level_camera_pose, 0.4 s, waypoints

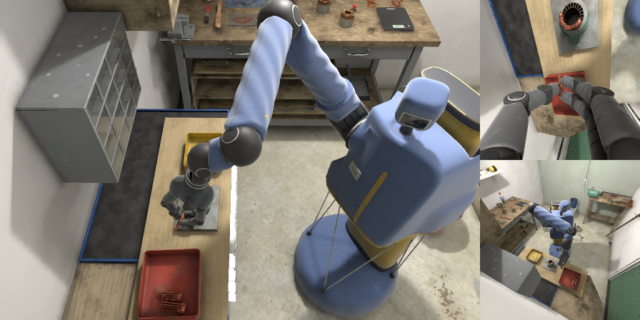R -159 907 510, -30 95 0, 92 30 -24, 0, tips 0 -11 176, 15 10 178, -15 10 178. Camera 1143, 0 79 61, 100 0 0
R460727377470595500592530476000t500500500i500500500m500500500

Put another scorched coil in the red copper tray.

R454735355457590499584539463000t500527485i500476488m500477489
